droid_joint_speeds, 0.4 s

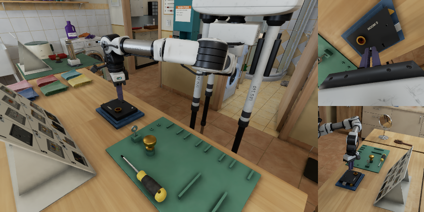R joints -10 109 88 98 71 89 -55, 623 -335 97, 0 1 -100, -55 -83 0, 8. Torso joints 599. Base. Camera 1050 165 435, -70 -48 -52, -56 83 -1

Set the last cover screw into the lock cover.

[0.40, 0.01, 0.18, -0.39, 0.00, -0.03, -0.84, 1.00, 0.002, 0.000, 0.000, 0.000]
